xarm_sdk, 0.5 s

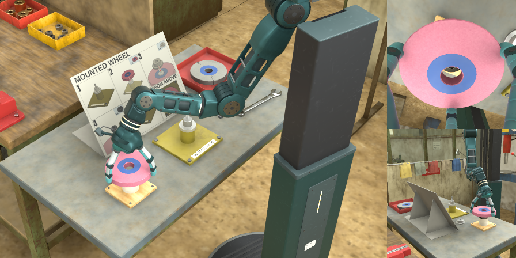R 205 462 106, 0 0 -100, 19 -98 0, 141, tips 0 -80 153, 69 40 153, -67 39 153. Base. Camera -1026 1017 1392, 64 -41 -65, -53 -85 1
arm.set_servo_cartesian([205.4, 462.4, 106.1, 179.9, 0.1, 10.8])
arm.set_gripper_position(813)
arm.move_thumb(0.0, -79.5, 152.9)
arm.move_index(68.9, 39.8, 152.7)
arm.move_middle(-67.4, 38.9, 152.9)
base.move(0.0, 0.0, 0.0)

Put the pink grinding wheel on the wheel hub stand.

arm.set_servo_cartesian([205.3, 462.5, 121.7, 180.0, 0.2, 10.8])
arm.set_gripper_position(728)
arm.move_thumb(0.0, -37.5, 155.3)
arm.move_index(13.2, 7.6, 150.2)
arm.move_middle(-13.2, 8.4, 150.2)
